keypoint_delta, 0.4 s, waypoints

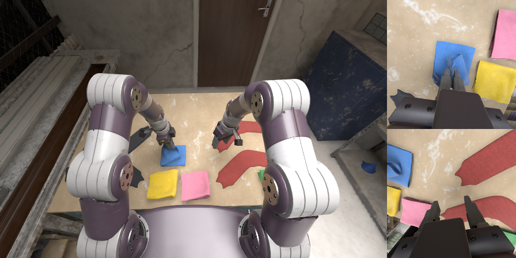R 126 658 430, -14 99 -1, 86 13 50, 55. L -110 679 433, 18 98 0, 1 0 -100, 8. Base. Head 0 52. Camera 1599, 0 79 62, 100 0 0

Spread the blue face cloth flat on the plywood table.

R500500500 L520508509491501489491503498 B500500500
